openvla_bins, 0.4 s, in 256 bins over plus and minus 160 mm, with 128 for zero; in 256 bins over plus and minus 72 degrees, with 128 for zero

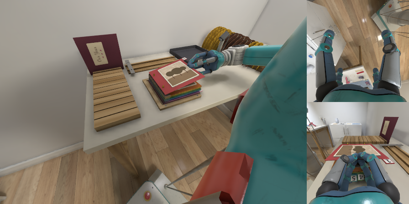R 144 -134 393, -94 29 -18, -19 -1 98, 1, tips 0 -6 124, 8 0 124, 0 8 123, -8 0 123. L -519 90 -226, 0 70 71, 71 -50 50, 126, tips 0 73 123, 73 0 123, 0 -73 123, -73 0 123. Base. Head -45 46. Camera 247, 0 -70 -72

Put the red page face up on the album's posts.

128 131 130 128 128 128 0 128 128 128 128 128 128 128 128 128 128 128 128 128 128 128 128 128 128 255 128 128 128 128 128 128 128 128 128 128 128 128 128 128 128 128 128
